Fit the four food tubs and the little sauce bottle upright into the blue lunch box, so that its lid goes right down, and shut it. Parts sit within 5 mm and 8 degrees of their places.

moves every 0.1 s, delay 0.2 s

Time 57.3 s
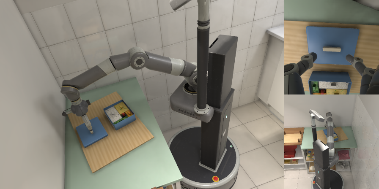C540 R378731471501600500450500587081t500447676i530624657m500551678r470624657e472647499

R499514500
R499521500
R500524500
R501521500
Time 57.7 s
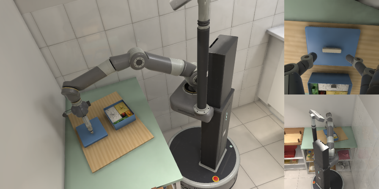C540 R378734471501600500450500587081t500447676i530624657m500551678r470624657e471648499

R500517501
R500512501
R501507500
hold
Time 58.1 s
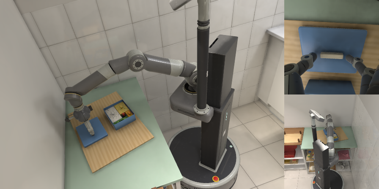C540 R378743471501600500450500587081t500447676i530624657m500551678r470624657e469650499

hold
R500503500
hold
Rt500505500m500496500
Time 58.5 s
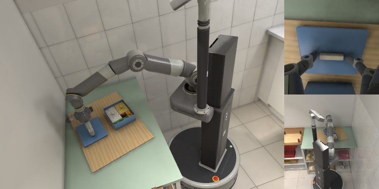C540 R378744471500600500450500587081t500447676i530624657m500551678r470624657e470650499

Rm500495500
hold
Rt500505500
Rt500505500m500495501
Rt500505500
Rt500505500
